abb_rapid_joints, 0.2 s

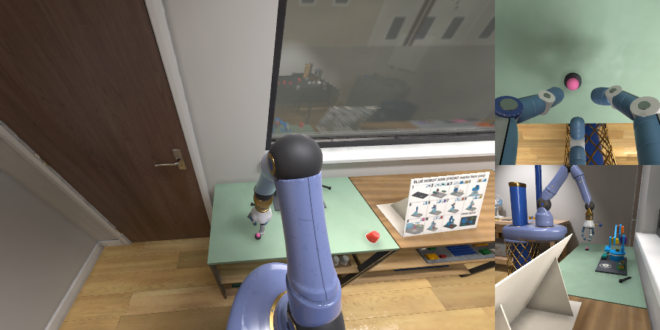R joints -13 29 -5 128 6 23 124, 408 54 895, 0 0 -100, -51 -86 0, 35, tips 0 -26 147, 22 13 146, -22 13 147. Torso joints 591. Base. Camera 24 145 1623, 75 -6 -66, -8 -100 0
MoveAbsJ [-13.3,28.7,-5.1,128.3,6.1,23.5,123.9], vmax, fine, tool0;
g_MoveTo 35.2;
Set_thumb [0.0,-25.8,146.8];
Set_index [22.0,12.9,146.1];
Set_middle [-22.1,12.7,146.7];
Set_torso [591.2];
Set_base [0.0,0.0,0.0];

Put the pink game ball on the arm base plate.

MoveAbsJ [-13.6,31.2,-3.9,128.7,6.9,20.4,123.5], vmax, fine, tool0;
g_MoveTo 36.2;
Set_thumb [0.0,-25.8,147.3];
Set_index [22.4,13.2,146.2];
Set_middle [-22.4,13.0,146.5];
Set_base [-0.1,0.2,0.0];
